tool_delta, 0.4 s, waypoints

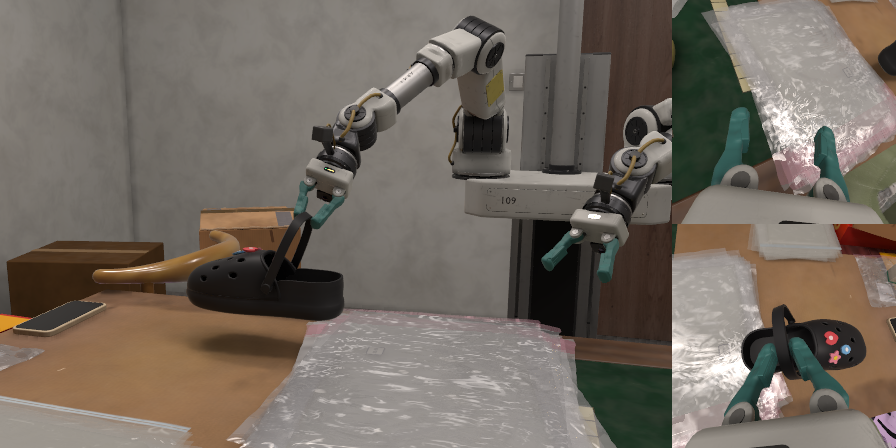R -42 167 990, -40 68 -61, -92 -32 24, 12. L 350 230 919, -57 66 -48, -65 0 76, 72. Camera 376, 0 18 98, 100 0 0

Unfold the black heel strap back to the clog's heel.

R471585523497498502488 L500500500
